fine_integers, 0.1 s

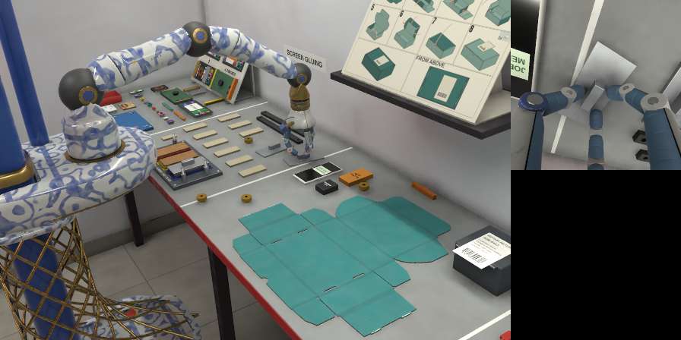R 674 -67 26, 1 -1 -100, 15 99 -1, 31, tips 0 -24 146, 20 12 146, -20 12 146. Base. Camera -168 -1414 808, 39 79 -47, 87 -48 -7
67353,-6741,2580,2289,31254,-98,3148,0,-2443,14640,2001,1185,14616,-2021,1207,14636,0,0,0

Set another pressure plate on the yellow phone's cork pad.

67318,-6722,2273,2289,31249,-94,3145,0,-2452,14639,1944,1205,14580,-1981,1205,14599,19,17,1
